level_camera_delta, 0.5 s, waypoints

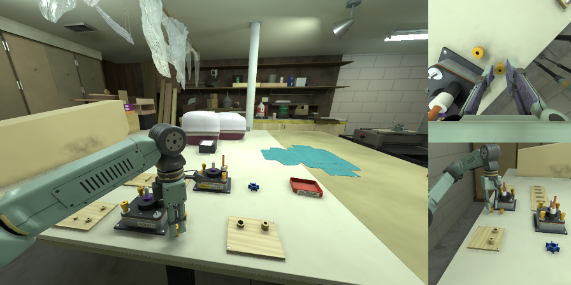R -108 330 321, 0 100 0, 46 0 -89, 27. Base. Camera 372, 0 28 96, 100 0 0

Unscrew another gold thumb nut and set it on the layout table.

R490468502500512500497 B500500500
